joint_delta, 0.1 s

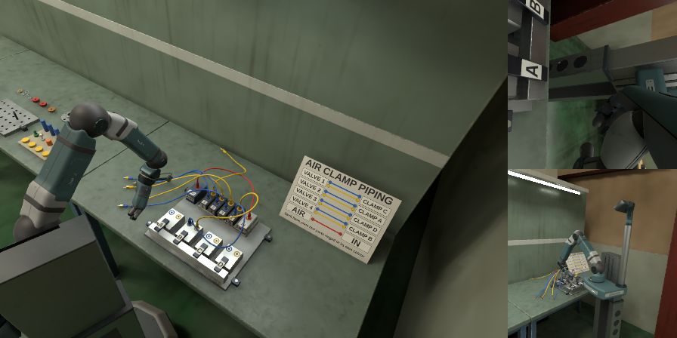R joints 69 38 113 76 133, 178 -272 128, 30 44 -85, -83 56 0, 16, tips 17 25 107, 17 69 108, 7 43 75. Torso joints 700. Base. Camera -671 -116 1156, 54 -48 -70, -60 -80 9

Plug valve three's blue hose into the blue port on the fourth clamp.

R501499501500499500t500500500i500500500m500500499 B556500499
